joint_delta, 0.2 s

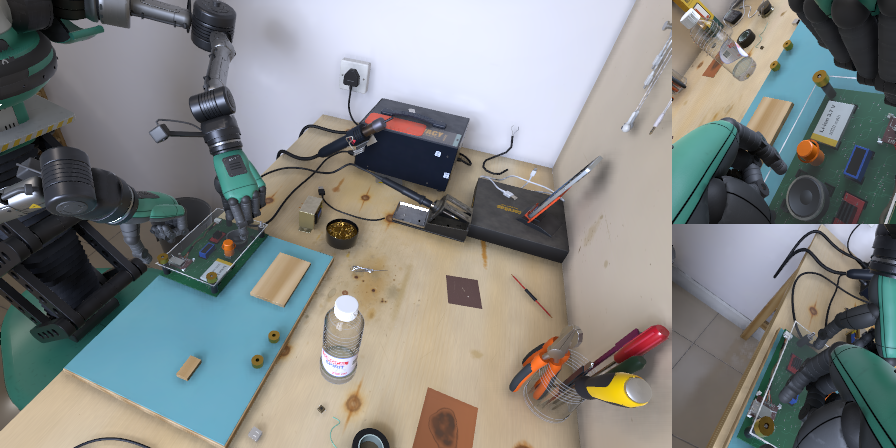R joints 50 30 -40 95 77 -85 -48, 487 -66 85, 0 0 -100, -2 100 0, 24, tips 15 20 124, 15 75 126, 6 43 75, -9 41 66, -22 39 60. L joints 82 43 -88 101 56 -50 34, 548 66 61, 0 -1 -100, -84 54 0, 32, tips 15 -14 125, 15 -80 125, 6 -43 74, -10 -40 66, -22 -39 60. Torso joints 217. Base. Camera 926 -399 558, -27 72 -64, 91 41 7

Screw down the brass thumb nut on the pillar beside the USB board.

R501499500497500499499539t500476500i505525500m499527543r500500500l500500500 L494501497499491507503502t500501500i499500500m500500500r500500500l500500500
